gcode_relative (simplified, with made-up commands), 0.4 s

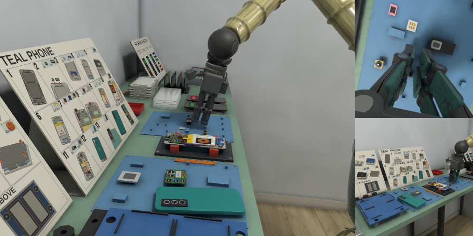R 629 59 39, 19 7 -98, 35 -94 0, 11. Camera 309 859 338, 42 -84 -34, -89 -46 4

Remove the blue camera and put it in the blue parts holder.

G91 G1 X0.2 Y0.2 Z-7.4 A0.0 B0.0 C0.0 S6.3
